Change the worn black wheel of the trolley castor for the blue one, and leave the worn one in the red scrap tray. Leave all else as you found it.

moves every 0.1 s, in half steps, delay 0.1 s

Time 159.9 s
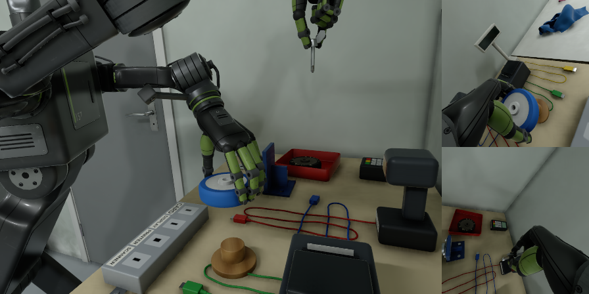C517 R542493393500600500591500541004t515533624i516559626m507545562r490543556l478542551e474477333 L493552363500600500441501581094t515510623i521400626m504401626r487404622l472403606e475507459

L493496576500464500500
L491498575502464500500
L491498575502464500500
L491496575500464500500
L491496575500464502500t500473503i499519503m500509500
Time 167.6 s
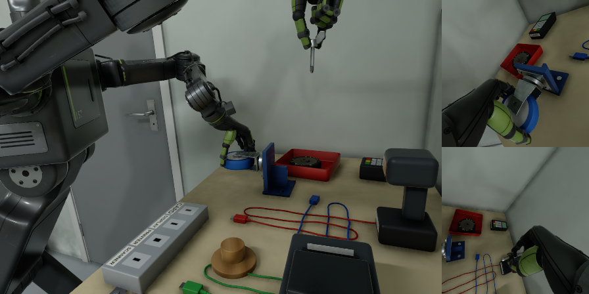C517 R542493393500600500591500541004t515533624i516559626m507545562r490543556l478542551e474477332 L506567443499600501417500445094t514510623i521401626m504402627r487404622l472403606e468499501

hold
L500500500t501482503i499515502m500507500
Lt500494501i500505501m500502500
Lt500501500i500499500m500499500r500499500l500499500
Lt500503499i500497499m500497500r500496500l500497499
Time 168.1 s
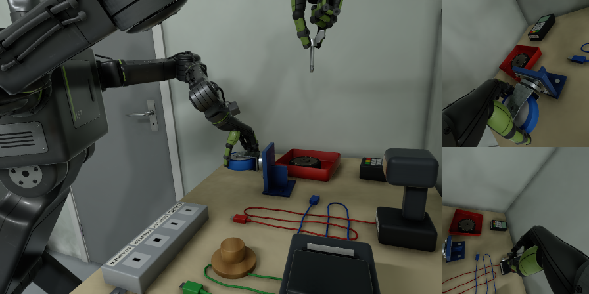C517 R542493393500600500591500541004t515533624i516559626m507545562r490543556l478542551e474477332 L508567442499600501417500445095t514511623i521401626m504402626r487404622l472403606e469499500

Lt500505499i500497499m500495500r500494500l500496498
Lt501510495i500488494m500486495r500484496l500490494
Li500488494m500489495
Lt501503497i500493496m500492496l500494496
Lt502499500l500495496
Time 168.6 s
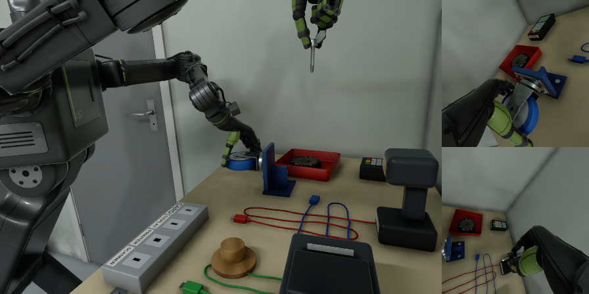C517 R542493393500600500591500541004t515533624i516559626m507545562r490543556l478542551e474477333 L508568442499600501417500445096t515521619i521389621m504389623r487389619l472395601e469499500

Lt500498501
Ll500497498
Lt501499501
Lt502499500
Lt500499500
